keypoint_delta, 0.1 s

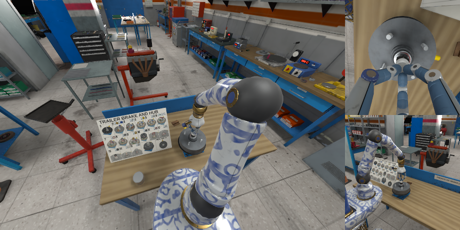R 142 605 445, 0 100 0, -1 0 100, 5, tips 0 -11 146, 9 5 146, -9 5 146. Base. Head -15 46. Camera 1616, 0 72 70, 100 0 0

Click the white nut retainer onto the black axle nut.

R500507500500501495500501504t500500500i500500501m500500500 B500500500
